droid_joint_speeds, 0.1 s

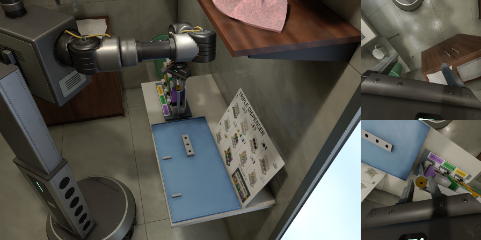R joints 89 54 -106 108 -74 -6 152, 464 -382 1055, 0 0 -100, 15 99 0, 36. L joints 125 37 -126 98 -73 25 146, 540 330 1261, 0 0 -100, 0 100 0, 110. Torso joints 934. Camera -493 -888 1941, 62 32 -72, 47 -88 1

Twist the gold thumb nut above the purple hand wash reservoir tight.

[0.02, 0.01, -0.06, 0.01, 0.05, 0.00, -2.21, 0.67, -0.01, 0.00, 0.00, 0.01, 0.01, -0.01, 0.01, 0.00, 0.005]
